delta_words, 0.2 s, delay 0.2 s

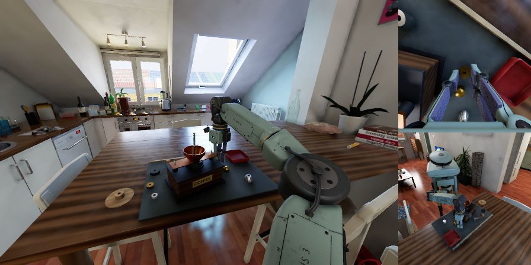R 89 313 535, 1 100 0, 70 0 72, 23. Base. Head 13 19. Camera 352, 0 32 95, 100 0 0

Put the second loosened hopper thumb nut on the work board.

R down 11 tipaway 0 open 16 B500500500
